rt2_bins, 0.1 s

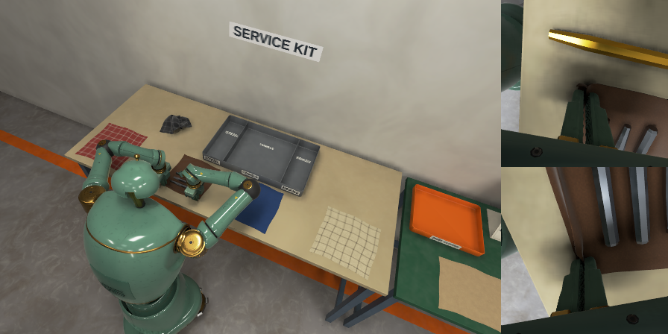R 416 -75 14, 0 0 -100, 100 -2 0, 3. L 424 124 14, 0 0 -100, 100 -3 0, 5. Base. Camera -242 -561 1287, 59 19 -78, 38 -92 7

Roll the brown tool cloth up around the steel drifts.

0 129 128 130 128 128 128 241 129 128 130 128 128 128 240 128 128 128
